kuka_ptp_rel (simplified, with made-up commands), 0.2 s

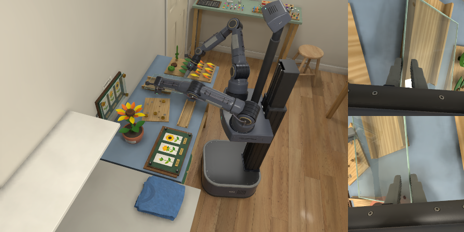R joints 78 35 47 111 -5 26 -13, 435 -364 74, 46 41 -79, -33 -75 -58, 16. L joints -22 87 10 33 5 49 10, 634 -223 53, 9 -61 -79, -16 -79 59, 16. Torso joints 498. Base. Camera 469 1286 1335, 2 -69 -72, -100 -5 2

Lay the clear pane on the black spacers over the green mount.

R: PTP_REL {A1 -0.41, A2 0.11, A3 -0.22, A4 -0.11, A5 -0.06, A6 -0.12, A7 0.21}
R: GRIP(10.1)
L: PTP_REL {A1 -0.16, A2 -0.08, A3 -0.04, A4 0.09, A5 0.01, A6 -0.05, A7 0.17}
L: GRIP(9.4)
